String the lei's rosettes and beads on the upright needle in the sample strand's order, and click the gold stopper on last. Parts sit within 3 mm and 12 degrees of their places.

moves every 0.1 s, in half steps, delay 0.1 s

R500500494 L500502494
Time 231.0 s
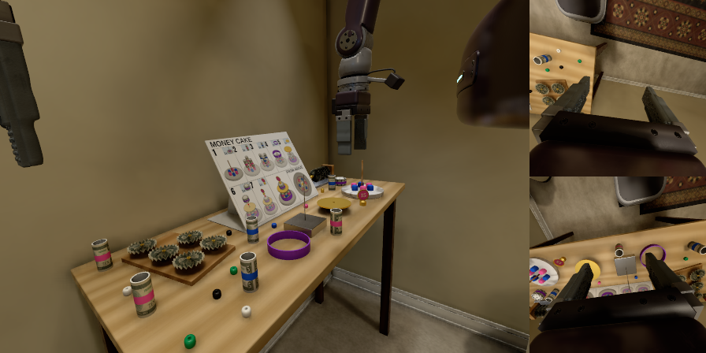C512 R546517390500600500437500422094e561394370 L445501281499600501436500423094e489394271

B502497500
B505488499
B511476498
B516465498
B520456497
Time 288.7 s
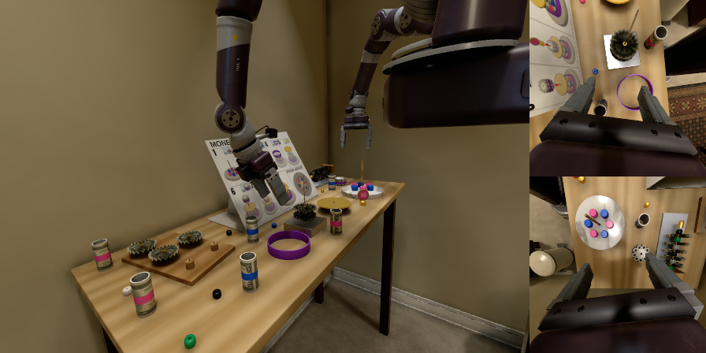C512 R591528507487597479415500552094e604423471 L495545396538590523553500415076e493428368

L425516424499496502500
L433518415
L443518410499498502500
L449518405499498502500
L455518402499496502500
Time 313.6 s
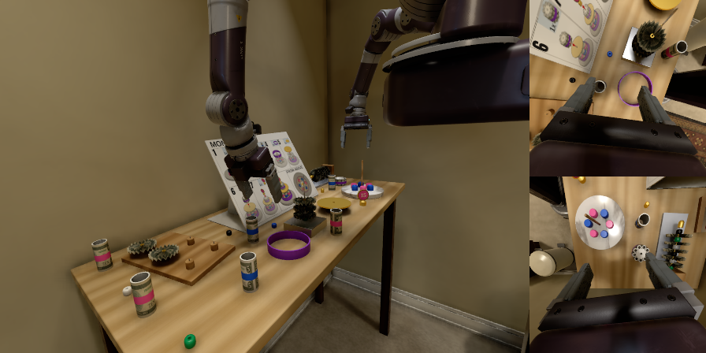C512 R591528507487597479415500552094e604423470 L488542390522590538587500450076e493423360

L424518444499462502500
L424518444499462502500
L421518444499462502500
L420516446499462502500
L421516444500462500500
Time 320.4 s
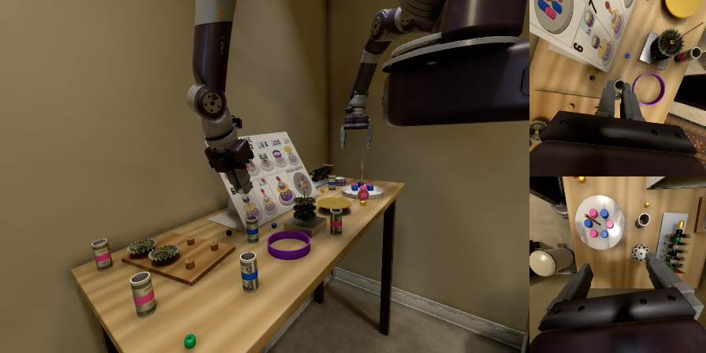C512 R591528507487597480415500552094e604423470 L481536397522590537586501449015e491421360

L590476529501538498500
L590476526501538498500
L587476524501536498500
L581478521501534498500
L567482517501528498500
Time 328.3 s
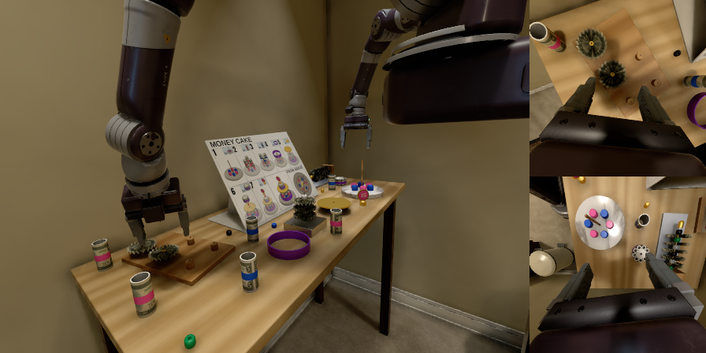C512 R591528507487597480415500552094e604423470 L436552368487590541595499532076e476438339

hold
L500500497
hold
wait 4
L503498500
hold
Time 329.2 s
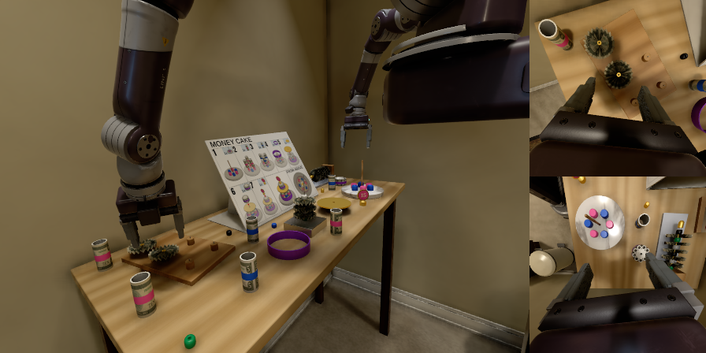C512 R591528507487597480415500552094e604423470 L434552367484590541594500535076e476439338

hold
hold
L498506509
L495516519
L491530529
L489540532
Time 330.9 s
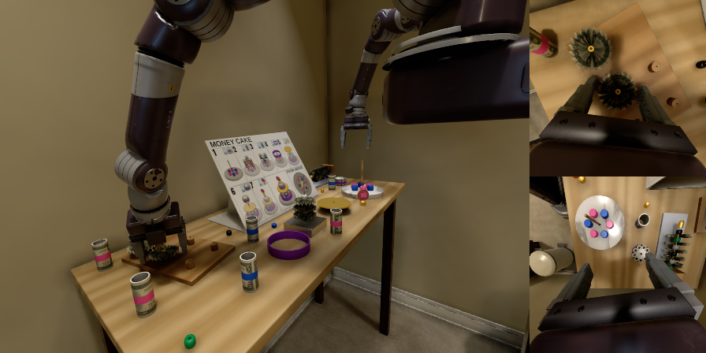C512 R591528507487597480415500552094e604423470 L431566375485590541594500535076e474453344

hold
L501498498500500500497
hold
L501498498500500500497
L501500498500500500497
L501500498500500500497
hold
L501498498500500500497
L501498498500500500497
L501498498502500501497
hold
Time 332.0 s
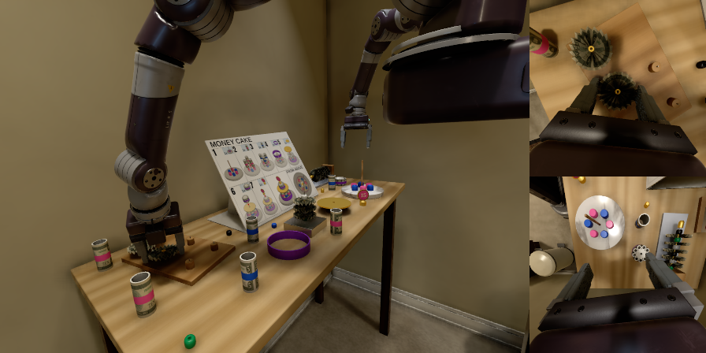C512 R591528507487597480415500552094e604423470 L431566375485590540594500535065e474453344

L503498500500500500497
L501490498500500500497
L501476498500500500497
L503456505500506500497
L509440518500516500497
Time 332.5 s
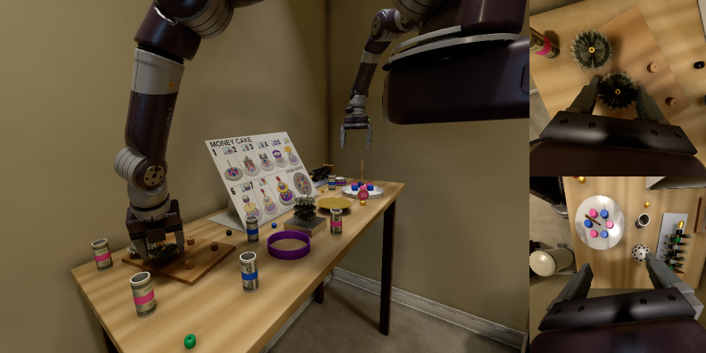C512 R591528507487597480415500552094e604423470 L431564375484590541594500535065e474451344

L515438538500524500497
L521446562500532500497
L525456576501536498497
L528466579500536497497
L536468575500536500497
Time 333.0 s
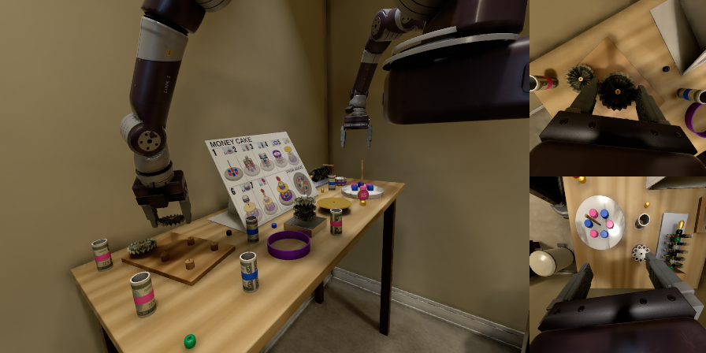C512 R591528507487597480415500552094e604423470 L435550388494590543599500513065e476440350

L551468567500538500497
L568468552501538498500
L581472537501536498500
L587474527501538498500
L591476516501538498500
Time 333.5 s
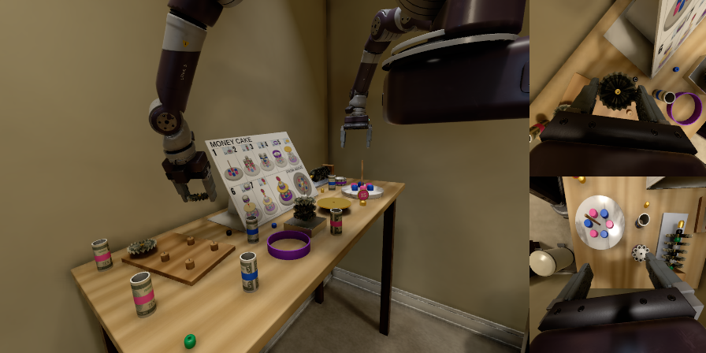C512 R591528507487597480415500552094e604423470 L450542404509590542598500479065e482433361

L593476511501536498500
L594478506501536498500
L595478502501538498500
L595480496501538498500
L593480495498536499500
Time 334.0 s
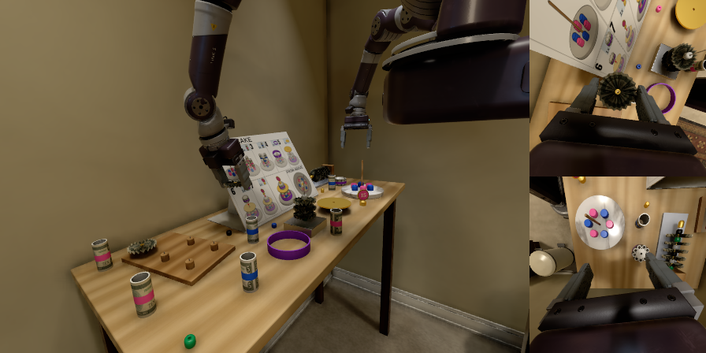C512 R591528507487597479415500552094e604423470 L475536408522590537585501447065e491423367

L595482493498536499500
L591482491500536497500
L586484488501534498500
L573486488501530498500
L560488491501524498500
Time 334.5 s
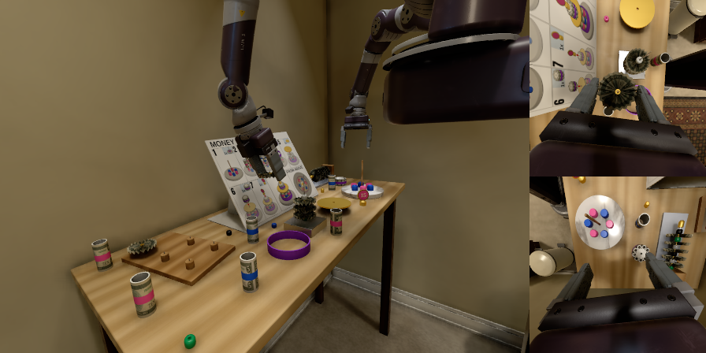C512 R591528507487597479415500552094e604423470 L499531407533590528563500423065e501416371

L545492491500516497500
L529494493498510499500
L517496496500508500500
hold
hold
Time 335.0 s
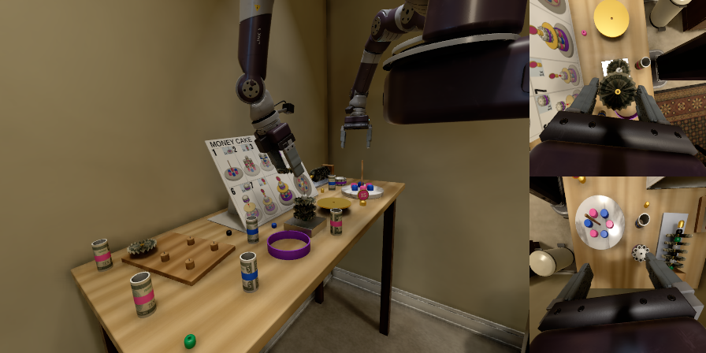C512 R591528507487597479415500552094e604423470 L509529406537590522551500414065e506413373

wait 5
L501498496
hold
hold
L500500497
hold
hold
L512498502
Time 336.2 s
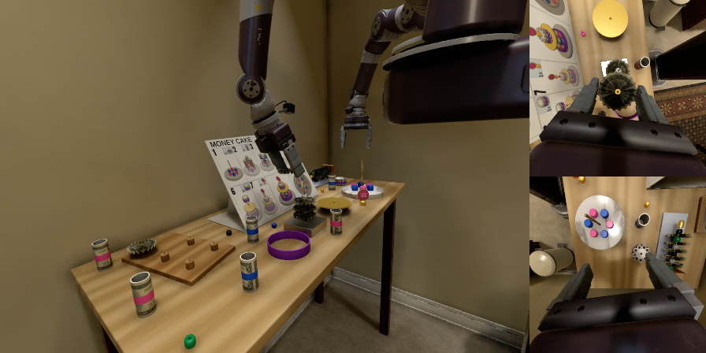C512 R591528507487597479415500552094e604423470 L510530405537590522551500414065e506413373

L524500509
L534502516
L537502518
L531504516
L524506509
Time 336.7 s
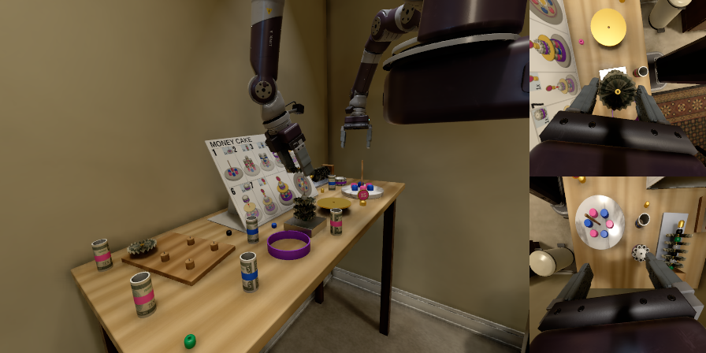C512 R591528507487597479415500552094e604423470 L517530409537590522551500414065e510413376

L513506503
L504506498
L500506497
L500508497
L500508497
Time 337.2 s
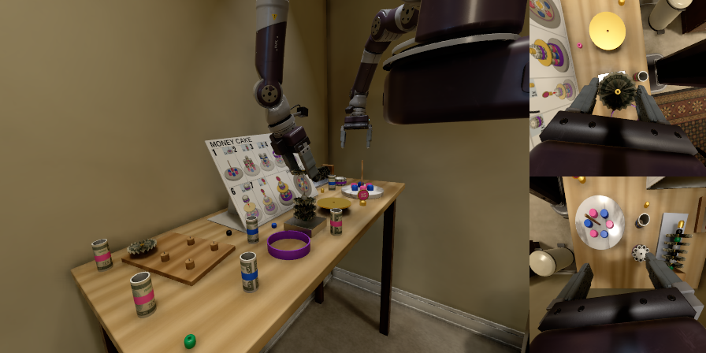C512 R591528507487597480415500552094e604423470 L519532411538590522551500414065e511415378

L500508497
L500512497
L500518497
L500526497
L500534497
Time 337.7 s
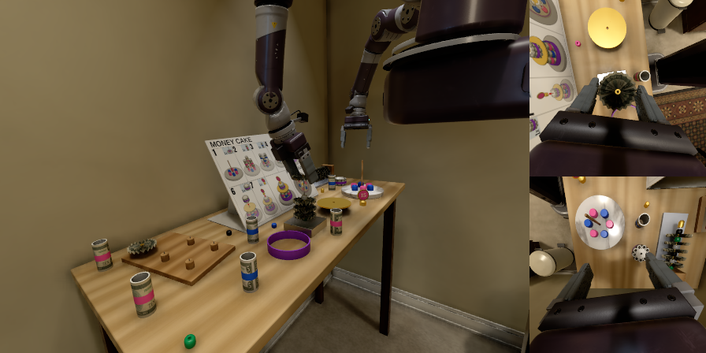C512 R591528507487597480415500552094e604423470 L519537411538590522551500414065e510418380

L500538497
L500536497
L500526497
L501518496
L500510497
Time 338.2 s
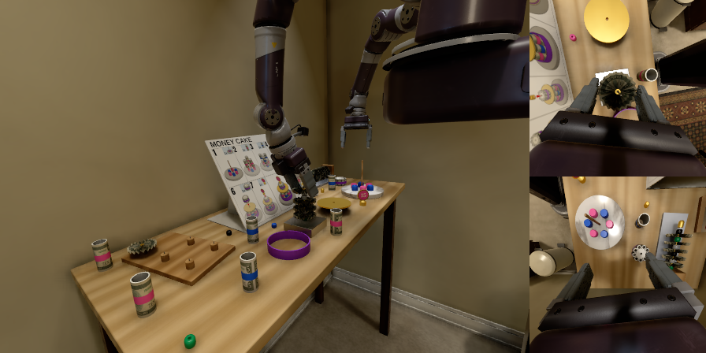C512 R591528507487597480415500552094e604423470 L519546410538590522551500414065e509426382

L500504497500498500497
L500502497500500500497
L501500498500500500497
L501498498500500500497
L500498497500500500497
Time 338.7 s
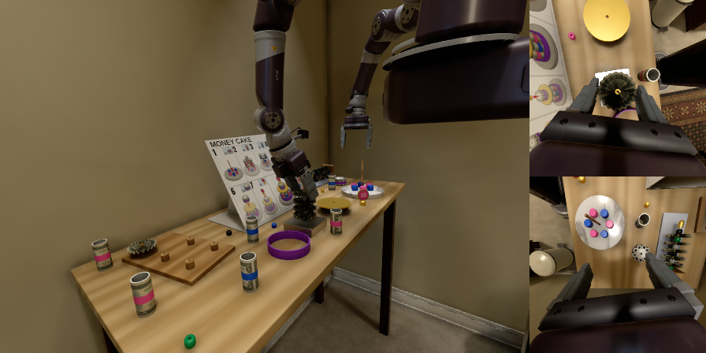C512 R591528507487597479415500552094e604423470 L519547411538590522551500414065e508428383

L500498497502500501497
L500498497502500501497
Le492500506
hold
L500500497500500500497
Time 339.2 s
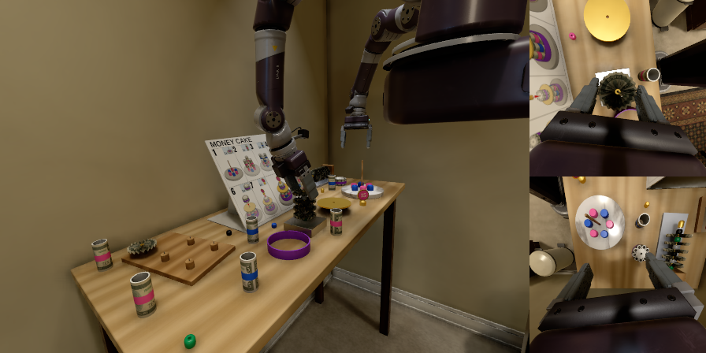C512 R591528507487597480415500552094e604423470 L519547410537590522551500414065e508428383

L501498498500500500497
L501498498501500498497
hold
L500498497500500500497
L500498497500500500497
L500498497500500500511
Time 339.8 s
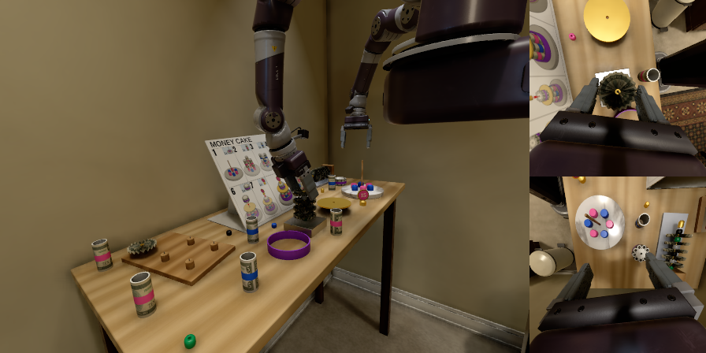C512 R591528507487597479415500552094e604423470 L519547411538590522551500414065e508428383

hold
hold
hold
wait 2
L495484493
L485466487500498500500
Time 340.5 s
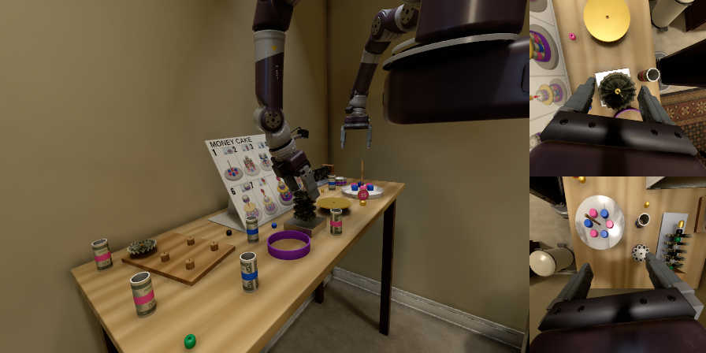C512 R591528507487597479415500552094e604423470 L519547411538590522551500414076e508428383

L471448473500496500500
L459440455500492500500
L449458433500488500500
L443484415500486500500
L442504404498486499500
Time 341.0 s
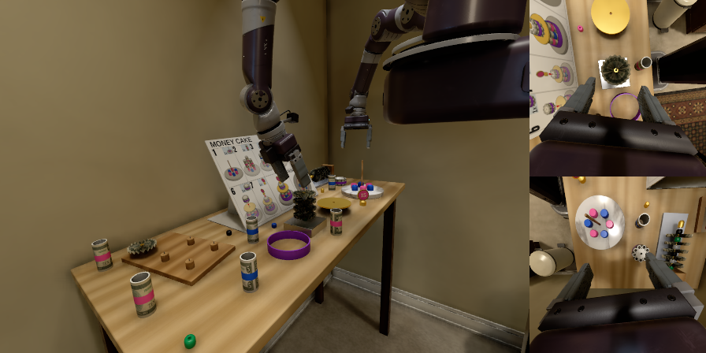C512 R591528507487597479415500552094e604423470 L510535402536590525556501417076e503417373

L443516403498486499500
L446524402500484500500
L445526401499484502500
L446526400499486502500
L446526402499486502500
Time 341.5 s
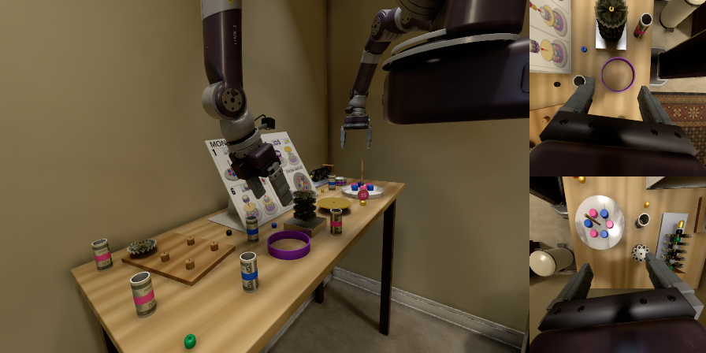C512 R591528507487597479415500552094e604423470 L494539376532590530567500426076e490420353

L446528402498484499500
L445528404497486500500
L443526403497486500500
L445526401499486502500
L446526402499484502500
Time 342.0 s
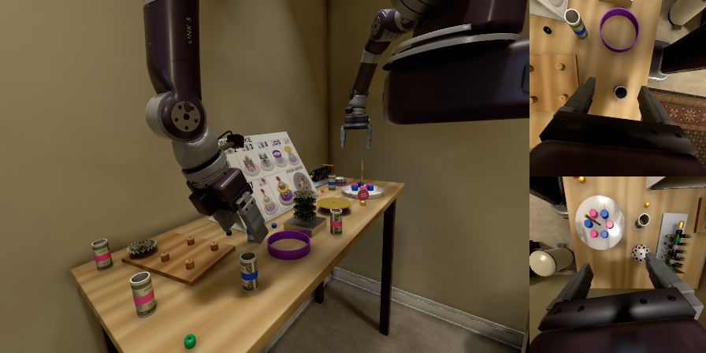C512 R591528507487597479415500552094e604423470 L479546351529590534576500435076e480427330

L446526402497484500500
L447526408497486500500
L450526413499488502500
L458520425499488502500
L467516440499490502500
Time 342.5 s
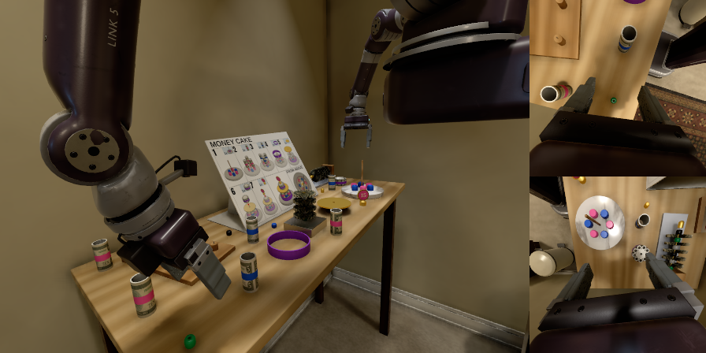C512 R591528507487597480415500552094e604423470 L465553326524590537584500446076e478437311

L477512459497494500500
L488506474
L495502488500498500500
hold
L501500498
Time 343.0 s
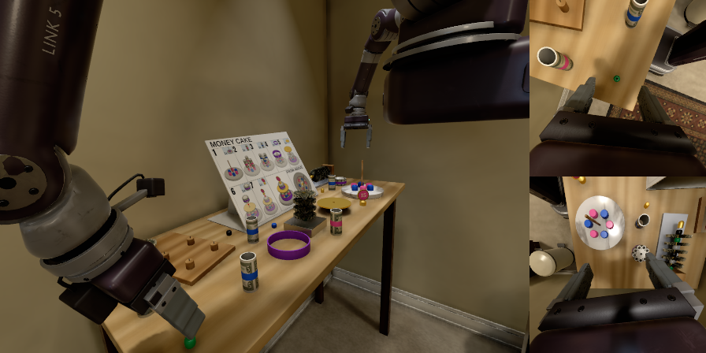C512 R591528507487597480415500552094e604423470 L459556316522590538587500451076e478442304

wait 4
L502498501
hold
hold
L503498500
hold
L502500501500500500460
L506508508500500500460
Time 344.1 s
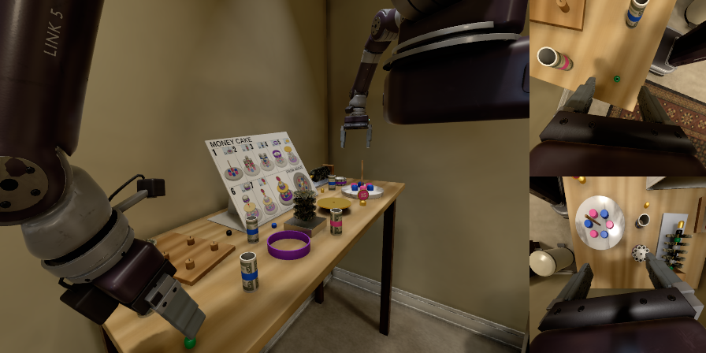C512 R591528507487597480415500552094e604423470 L460556317522590538587500451076e478442304

L511518515500500500460
L516532524500500500480
L518544528
L515546523
L508542512
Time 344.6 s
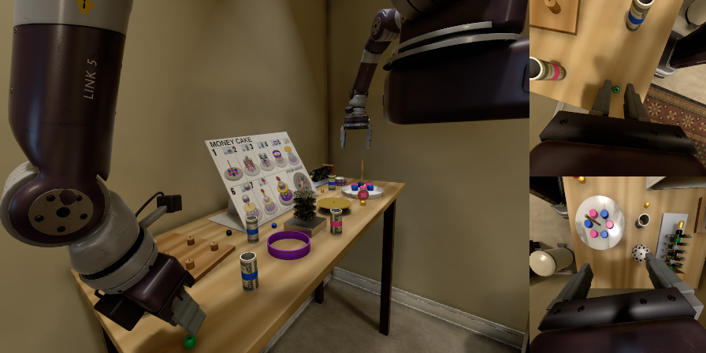C512 R591528507487597480415500552094e604423470 L463564322522590538587499451026e477447307

L505532504
L503522500
hold
hold
hold
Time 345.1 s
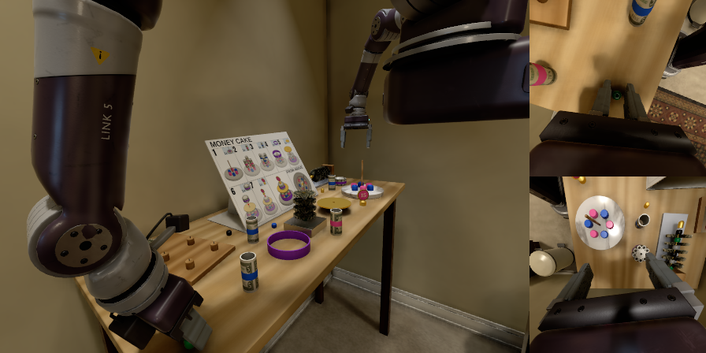C512 R591528507487597480415500552094e604423470 L463570323522590538587500451026e476454308

hold
hold
L501500498500500500486
hold
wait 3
L500498500502500501496
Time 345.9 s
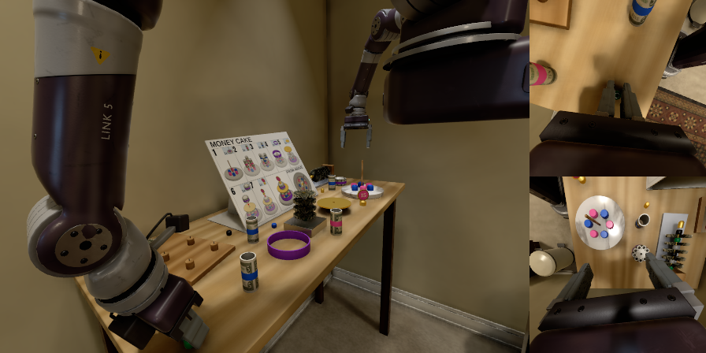C512 R591528507487597480415500552094e604423470 L463570323522590538587500451015e476454308

hold
L501498498
hold
hold
L503482500
L503462500
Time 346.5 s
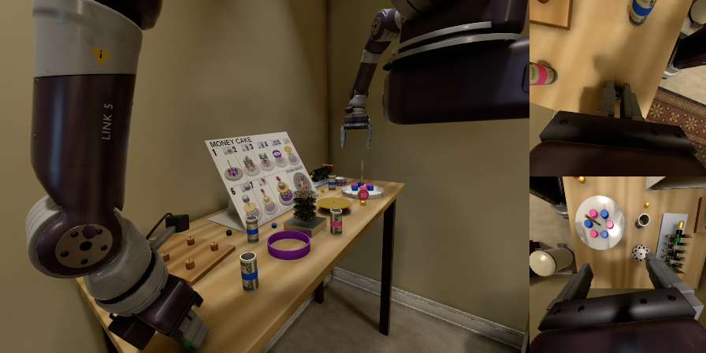C512 R591528507487597480415500552094e604423470 L463570323522590539587500451015e476454307

L508436506500504500500
L514420517498510499500
L528418542498514499500
L543430567501514498500
L551446582501514498500
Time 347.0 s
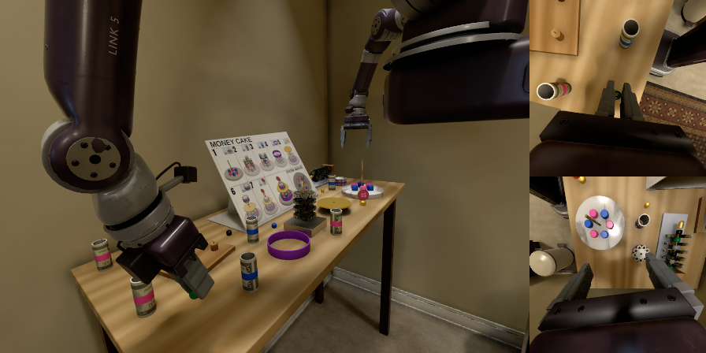C512 R591528506487597480415500552094e604423470 L467553329523591536584500445015e478437312

L557460587501516498500
L559468592501516498500
L560470593503516500500
L559472592503516500500
L559472592501516498500
